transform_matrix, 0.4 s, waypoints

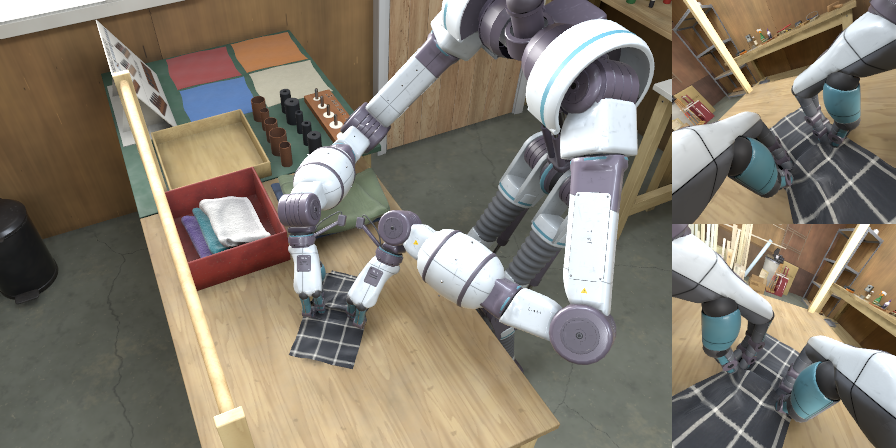R 637 116 22, -10 8 -99, 44 90 3, 0, tips 21 46 154, 28 63 155, 6 64 153. L 553 175 21, 11 -8 -99, -74 -67 -2, 0, tips 22 -48 153, 30 -66 155, 6 -65 152. Base. Camera 868 1005 1221, -22 -67 -71, -94 35 -4
right matrix: -0.891 0.443 -0.101 0.637 0.437 0.896 0.078 0.116 0.125 0.025 -0.992 0.022; gripper: 0.000; thumb: 0.021 0.046 0.154; index: 0.028 0.063 0.155; middle: 0.006 0.064 0.153
left matrix: 0.664 -0.740 0.108 0.553 -0.736 -0.672 -0.083 0.175 0.134 -0.024 -0.991 0.021; gripper: 0.000; thumb: 0.022 -0.048 0.153; index: 0.030 -0.066 0.155; middle: 0.006 -0.065 0.152
base: 0.000 0.000 0.000

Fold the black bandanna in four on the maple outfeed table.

right matrix: -0.891 0.443 -0.101 0.638 0.437 0.896 0.078 0.116 0.125 0.025 -0.992 0.023; thumb: 0.025 0.075 0.142; index: 0.029 0.043 0.146; middle: 0.006 0.059 0.150
left matrix: 0.665 -0.740 0.101 0.551 -0.735 -0.673 -0.082 0.176 0.129 -0.020 -0.991 0.023; thumb: 0.024 -0.074 0.143; index: 0.029 -0.047 0.147; middle: 0.006 -0.062 0.151
